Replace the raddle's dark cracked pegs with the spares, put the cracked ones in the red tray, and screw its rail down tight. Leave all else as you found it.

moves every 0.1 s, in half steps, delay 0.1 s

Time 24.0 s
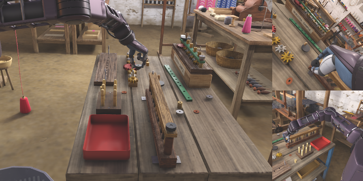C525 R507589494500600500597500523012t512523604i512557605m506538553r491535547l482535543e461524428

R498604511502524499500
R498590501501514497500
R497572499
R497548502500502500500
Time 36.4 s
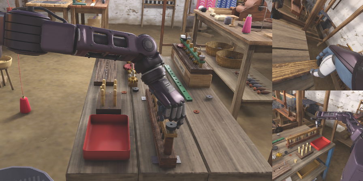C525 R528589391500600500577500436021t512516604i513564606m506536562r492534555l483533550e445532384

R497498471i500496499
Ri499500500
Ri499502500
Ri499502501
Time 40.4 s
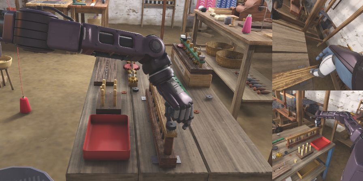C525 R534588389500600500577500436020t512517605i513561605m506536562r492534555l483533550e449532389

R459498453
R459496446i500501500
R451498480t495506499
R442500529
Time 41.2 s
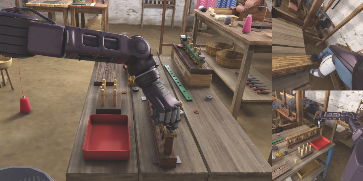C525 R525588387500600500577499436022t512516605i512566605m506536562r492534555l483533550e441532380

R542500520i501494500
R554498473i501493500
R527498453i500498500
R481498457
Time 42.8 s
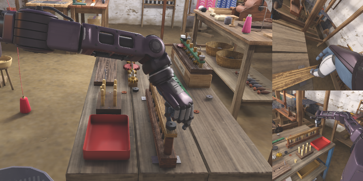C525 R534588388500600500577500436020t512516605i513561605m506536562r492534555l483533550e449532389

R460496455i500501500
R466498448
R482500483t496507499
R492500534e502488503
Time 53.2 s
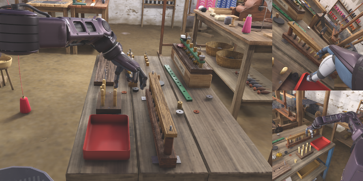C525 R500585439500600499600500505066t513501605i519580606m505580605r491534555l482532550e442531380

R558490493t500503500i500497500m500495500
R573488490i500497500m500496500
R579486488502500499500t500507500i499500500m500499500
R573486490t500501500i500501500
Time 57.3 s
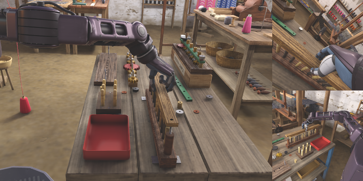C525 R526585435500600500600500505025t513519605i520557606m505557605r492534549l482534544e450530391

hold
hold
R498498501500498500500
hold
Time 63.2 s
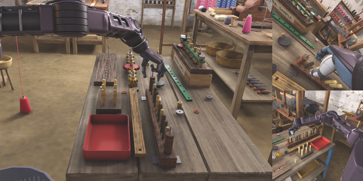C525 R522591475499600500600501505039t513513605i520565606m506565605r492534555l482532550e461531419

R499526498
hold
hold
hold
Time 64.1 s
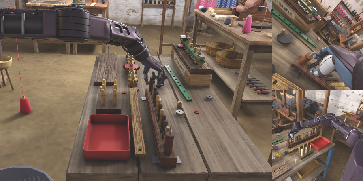C525 R523598475500600500600500505030t513518605i520560606m506561605r492534555l482532550e461535420

Rt500505500i500494500m500495500
R498498501t500505500i500493500m500495500
Rt500505500i500493500m500495500
Rt500506500m500495500
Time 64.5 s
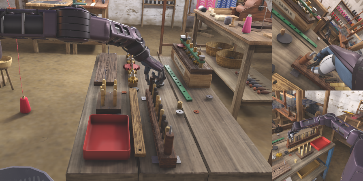C525 R523598475500600500600500505018t513523605i520552606m506555605r492534555l482532550e461535420

Rt500506500m500495500
Rt500503499i499498499m500499499
Rt500507498i499497499m500496499r500500499
Rt501511496i499492498m499495498r500500497l501500498
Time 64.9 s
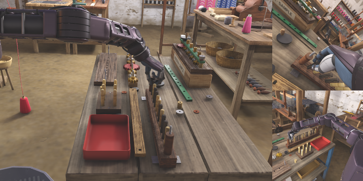C525 R523598475500600500600500505008t513529605i520547606m506550605r492534555l482532550e461535420

Rt501510497i499493498
hold
R497496502m500494497r500500498l501500498
R497482502t501509497r500500498
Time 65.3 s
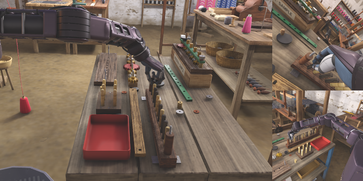C525 R523598475500600500600500505003t513531604i520543605m505549605r492534553l483532548e461535420

R496468501i499497499r500500498l500500498
R484454494t501510497r500500498l500500498
R468450485498500501500r500500498
R440460468500500507500i499496499r500500498l500501498
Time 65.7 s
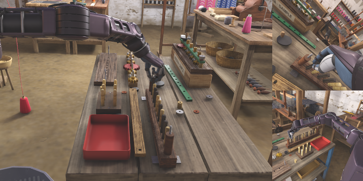C525 R522593475500600500600500506003t513531604i520543605m505549605r492534551l483532545e461532419

R418480449498502516500
R416496424499504524500t500509497m500495498r499501498
R431502404500504529500t500507498i499497499m500496499l500501499
R450504389501504533500t499505498i500498499m500497499l500501500
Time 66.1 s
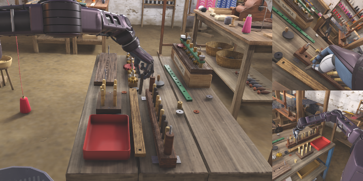C525 R509588466492600500600508504003t513531604i520543605m505549605r492534548l482533544e457528406

R460506382501504533500t499503499i500499499m500497499r500501500
R467506382501504533500t500502499m500497499r500501502l500500502
R470506380499504532500i500501500
R470504380499506532500t501506498i499499500m500495498r500500502
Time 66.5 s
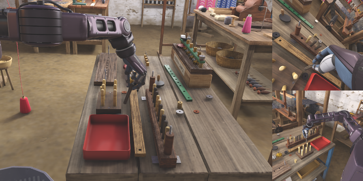C525 R501589445472596501596528502004t512530604i520543605m505550605r492535548l482534544e449530390

R469506379498506533500t501510497i499497499m500493497r500501500e461510449
R469506381499504532500t501511497i499495499r500501498l500501499e464506457
R470508383499504532500e466506463
R471512385499504532500t500509497m500493497l500501498e471506471
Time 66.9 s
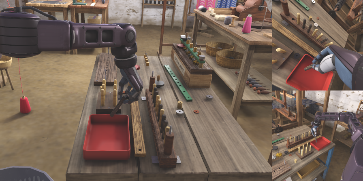C525 R495590422453588502588547499003t513531604i520543605m505549605r492536549l482534545e441532380

R472522389498504530500t500507498i499498499m500495498r500500499e481498482
R478538413499504527500t500504498i499499499m500496498
R486552442498504523500t500503499i500500499r500500501l501499501
R494554473t500502499m500497499r500499502l501499502
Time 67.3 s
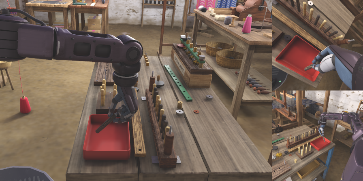C525 R489594401437577504577563497003t513531604i520543605m506550605r492536548l482535543e437532376

R498542489t500504499m500496498
R499524498t500508497i499498499m499494497
Rt501511496i499497499m499492496r500500499l500500499
R497500502500500500500r500501498
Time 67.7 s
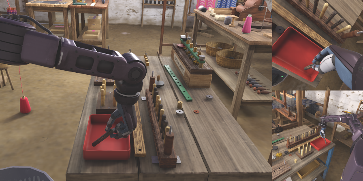C525 R489602397432573504573568496003t513530604i520543605m506549605r492535550l482534545e439535377

Ri499496499
Rl500501499
Rt500505499i499498500m500496499
Rt499500500i500501500m500499500r500499501l500500501
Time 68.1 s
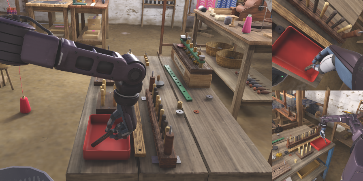C525 R488603397432573504573568496002t513531604i520543605m505549605r492536548l482534544e439535377

Rt500498500i500503500m500502500l500499501
Rt500496500i500505500m500504500
Rt500490500i501515500m500511500r500500502l500500501
Rt500488500i500516500m500512500r500499504l501499502
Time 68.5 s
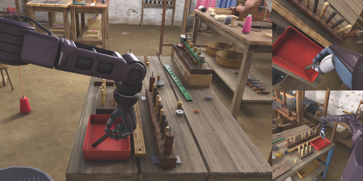C525 R488603397432573504573568496006t512529604i520544605m505551605r492535549l482534544e439535377

Rt500492500i500512500m500507500l501498503
Rr500499504l501498503
Rm500499500
hold
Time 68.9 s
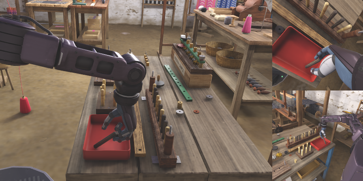C525 R488603397432573504573568496030t512519604i520560605m505562605r492534553l482532547e439535377

Rr500500502l500500501
hold
R504494502
R512484504l500501501
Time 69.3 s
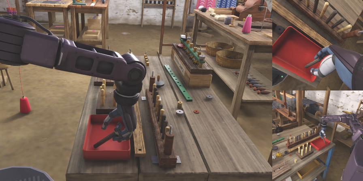C525 R488603397432573504573568496030t512518604i520560605m505561605r492534555l482532549e439535377

R518468512499500496500
R518452524499498488500
R510442544500496478500l500500501
R502440564499494469500
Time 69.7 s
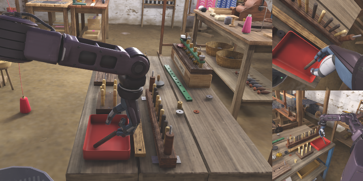C525 R492598399434575504575566496030t512518604i520560605m505561605r492534556l482533550e440533378

R492452582499494462500
R486470594501494461500
R483486600501494461500e490492492
R482494603501494461500
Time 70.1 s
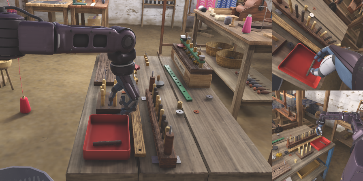C525 R492589413452588501588548498030t512518604i520560605m505561605r492534556l482533550e436531375

R482498603501494461500
R482498603502494460500
R482498603502494460500
R480498603502494460500
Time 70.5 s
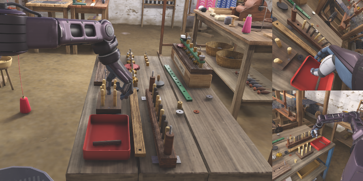C525 R489589432476597500597524502030t512518604i520560605m505561605r492534556l482533550e438530376

R481504594501496466500e541484550
R486512579502498477500e540486553
R491520554499498488500e531496539
R496524529e519508521
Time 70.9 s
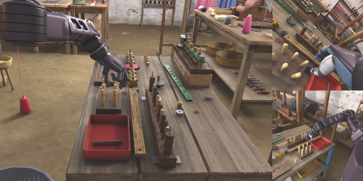C525 R487590450498600500600502506030t512518604i520560605m505561605r492534556l482533550e445527385

R498522511e509508511
hold
hold
hold
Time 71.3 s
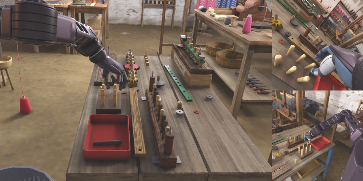C525 R487594453500600500600500506030t512518604i520560605m505561605r492534556l482533550e448528389

hold
hold
hold
R500498500
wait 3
R501512502t500504500i500496500m500495500
R501522502
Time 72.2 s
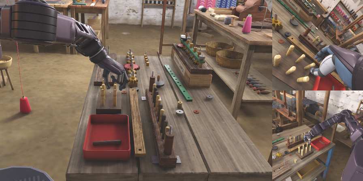C525 R487594453500600500600500506030t512518604i520560605m505561605r492534556l482533550e448528389

R501528502i500496500m500495500
R498522501t500503500i500496500m500495500
R498512501t500503500i500496500m500495500
Rt500503500i500496500m500495500
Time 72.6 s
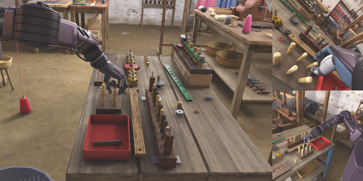C525 R487598453500600499600500506019t513523604i520555605m505554605r492534556l482533550e449530390

Rt500503500i500495500m500495500
Rt500503500i500495500m500496500
Rt500504500i500495500
Rt500504500i500497500
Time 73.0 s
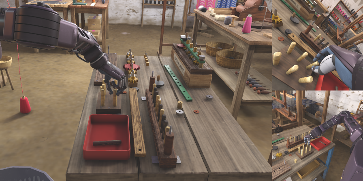C525 R487599453500600500600500506010t513526604i520549605m505548606r492534556l482533550e449530390

R498500501t500504500
R498498501t500501500m500498500
R498486501t500505498i499497498m500496498r500500499l500500499
R501470502t501509497i498494498m500494497r500500497l501500498
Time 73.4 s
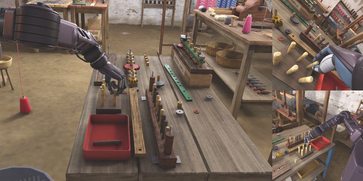C525 R487598453500600500600500506007t513528605i520548605m505548606r492534556l482533550e449530390

R515454504t501511496
R534448508m500495498l501500498
R560456529i499494498r500500498l500500498
R578472551r500500498l500500498
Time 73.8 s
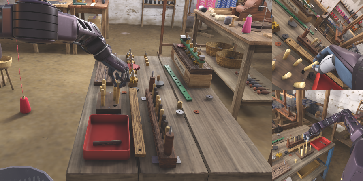C525 R492590454500600500600500506004t513530604i519547605m505546605r492534553l483533548e448527390

R588488574r500500498l500500498e542484585
R588496581e542492595
R584500579r500500498l500501498e539500601
R581502571e530510591
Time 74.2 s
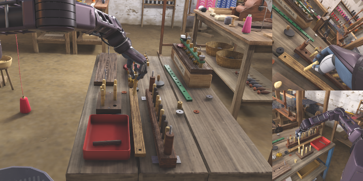C525 R508588467499600499600501506004t513530604i520547605m505546605r492533551l482533546e455524404

R574502549e521514575
R565504529r499501498l500501499
R543510510
R524514503
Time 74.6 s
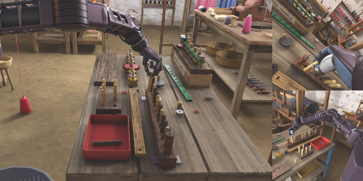C525 R522589475499600499600501506004t513530604i520547605m505546605r492534549l482534544e460527419

hold
Rt500509497r500501499l500501499
hold
hold
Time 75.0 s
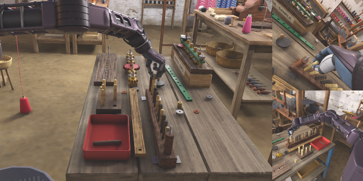C525 R524591475500600500600500506004t513530604i520547605m505546605r491535548l482535543e461528421

hold
hold
Rr500501499l501499501
hold
hold
Rl501499501
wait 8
R497498502
hold
hold
R498498501
R500500500
R503502501
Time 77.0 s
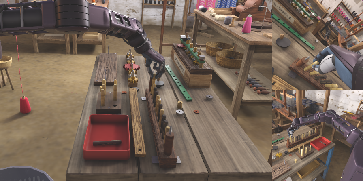C525 R524590475500600499600500506004t513530604i520547605m505546605r492536547l483534544e461528421

R501506502
R498508501
R498508501
R497510499
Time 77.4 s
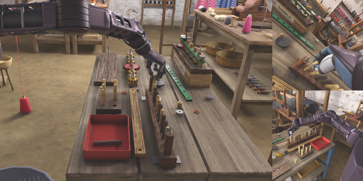C525 R524592475500600499600500506004t513530604i520547605m505546605r492536547l483534544e461529422

R496510501
R494510499
R494510499
R494510499
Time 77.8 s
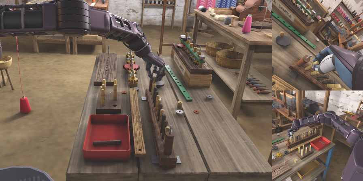C525 R524594475500600500600500506004t513530604i520547605m505546605r492536547l483534544e461530422

R494512502
R494512502
R493510500
R494508499
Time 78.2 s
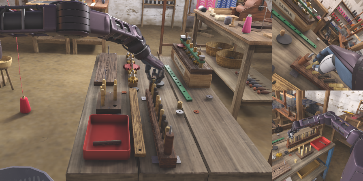C525 R523597475500600500600500506004t513530604i520547605m505546605r492536547l483534544e461531422

hold
hold
hold
R497498502t500507498i499496499m500496499l500499501
Rt500502499i500499499m500499499
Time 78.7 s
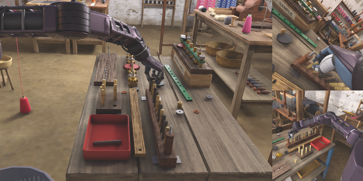C525 R523597475500600500600500506004t513530604i520547605m505546605r492536547l483534544e461532421

Rt500499500i500501500m500501500l500501500
Rt500497500i500503500m500504500l500501500
Rt500495500i500505500m500505500
Rt500491500i500510500m500512500r500499503l500500501
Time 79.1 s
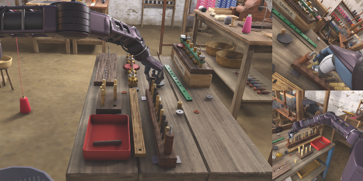C525 R523597475500600500600500506008t513528604i520549605m505548605r492536547l482534544e461532421

Rt500495500i500508500m500509500
Rm500506500r500498506l501498503
Rm500501500r500499503l501498503
hold
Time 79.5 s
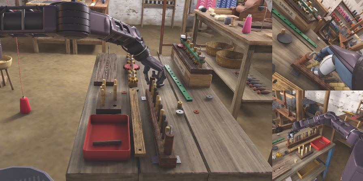C525 R523597475500600500600500506024t513521604i520557605m505558605r492535550l482533546e461532421

Rr500500502
Rl500500501
R499498498
R498498487r500500502
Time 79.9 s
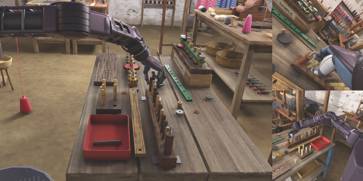C525 R523597475500600500600500506024t513521604i520558605m505558605r492534553l482532548e461532421

R500498471l500501501
R499498445
R500498428r500500501
R500500432l500500501
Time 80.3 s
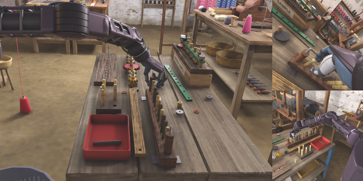C525 R523597470500600499600500506024t513521604i520558605m505558605r492534555l482533549e460532417

R500500450
R501500476
hold
hold
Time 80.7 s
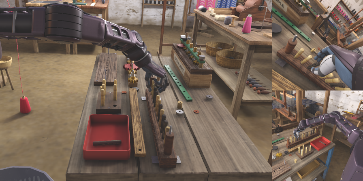C525 R524598459500600500600500506024t513521604i520558605m505558605r492534555l482532550e458532409

hold
R497498499t500503500i500495500m500495500
hold
Rt500503501i500495500m500495500
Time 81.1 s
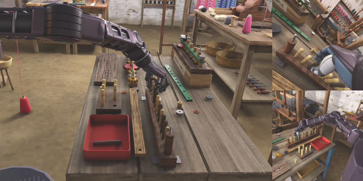C525 R524598459500600500600500506023t513522604i520557605m505557605r492534555l482532550e458532409

Rt500503501i500495500m500495500
Rt500503500i500495500m500495500
Rt500505500i500495500m500496500
Rt500505500i500497500
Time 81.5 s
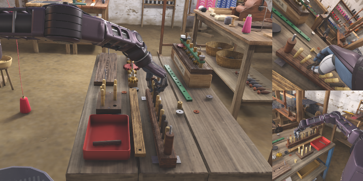C525 R524598459500600500600500506012t513525605i520550605m505550605r492534555l482532550e458532409

Rt500503500i500499500
Rt500504499i500498499m500497499l500500499
Rt501508497i499495498m500495498r500500498l501500498
Rt501511496i499494498m499493497
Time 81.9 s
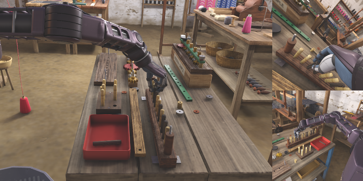C525 R524598459500600500600500506007t513529605i520548605m505548605r492534555l482532550e458532409

R497496499r500500497l501501498
R497482499t501511496i499494498m499493497l501500498
R494466499r500500498
R482452495t500510497r500500498l500500498
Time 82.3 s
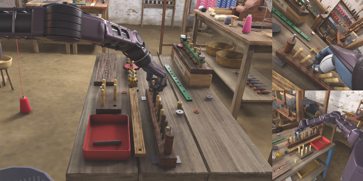C525 R524597459500600499600500506004t513530604i520547605m505547605r492534553l483533548e458531409

R464450486501502502500r500500498l500500498
R436464466500504514500e474472447
R415482444500504529500r500500498l500500498e468482435
R413498421499504539500e460488426
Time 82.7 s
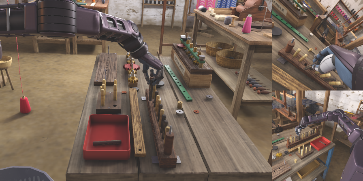C525 R518589456498600500600502505004t513530604i520546605m504546605r492534551l483533545e455527402

R424504401501506540500
R440506389501506540500m500495498r500501498l500501499
R448508383499506542500
R454508381499506542500
